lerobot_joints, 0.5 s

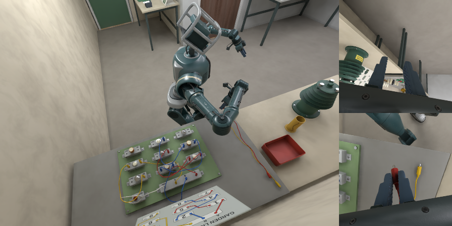R joints 101 57 -96 130 114 -96 111, 274 -203 164, -31 -3 -95, 57 80 -21, 12. L joints 78 92 -72 126 74 -61 32, 449 376 201, 63 -7 -77, 10 99 0, 30. Torso joints 374. Base. Camera 115 -897 1005, -19 57 -80, 98 20 -9
{"right_j1.pos": 101.4, "right_j2.pos": 57.1, "right_j3.pos": -95.6, "right_j4.pos": 130.4, "right_j5.pos": 114.4, "right_j6.pos": -95.8, "right_j7.pos": 110.6, "right_grip.pos": 11, "left_j1.pos": 78.3, "left_j2.pos": 92.2, "left_j3.pos": -71.6, "left_j4.pos": 125.8, "left_j5.pos": 74.4, "left_j6.pos": -60.8, "left_j7.pos": 32.5, "left_grip.pos": 28, "t1.pos": 374.3, "forward.pos": 0.0, "left.pos": 0.0, "turn_left.pos": 0.0}

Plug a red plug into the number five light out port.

{"right_j1.pos": 83.2, "right_j2.pos": 81.7, "right_j3.pos": -99.2, "right_j4.pos": 131.4, "right_j5.pos": 115.3, "right_j6.pos": -61.7, "right_j7.pos": 106.5, "right_grip.pos": 0, "left_j1.pos": 78.2, "left_j2.pos": 92.1, "left_j3.pos": -71.6, "left_j4.pos": 125.8, "left_j5.pos": 74.3, "left_j6.pos": -60.8, "left_j7.pos": 32.5, "left_grip.pos": 28, "t1.pos": 374.3, "forward.pos": 0.0, "left.pos": 0.0, "turn_left.pos": 0.0}
